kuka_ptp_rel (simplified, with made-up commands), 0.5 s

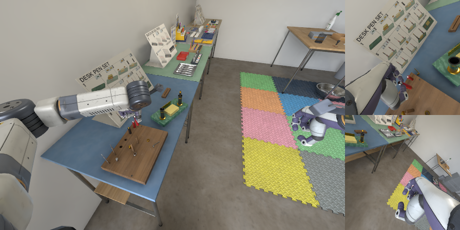R joints 135 76 -125 130 74 -68 56, 470 -300 1011, 0 0 -100, 100 0 0, 11, tips 18 28 107, 18 66 108, 6 43 74, -10 40 66, -21 39 59. L joints 76 49 -81 112 48 -109 113, 536 276 895, -1 0 -100, -54 -84 1, 1, tips 17 -34 106, 18 -57 108, 7 -44 63, -10 -41 57, -22 -41 51. Torso joints 637. Head 12 44. Camera 131 17 1353, 71 15 -69, 21 -98 0

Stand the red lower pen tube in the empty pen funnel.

R: PTP_REL {A1 0.01, A2 -0.08, A3 0.02, A4 -0.05, A5 0.06, A6 -0.01, A7 0.01}
R: GRIP(11.8)
L: PTP_REL {A1 6.32, A2 -13.32, A3 -0.40, A4 -17.14, A5 0.55, A6 4.81, A7 -12.55}
L: GRIP(0.0)
L: SET_middle({middle_x 0.0, middle_y -0.7, middle_z -0.9})
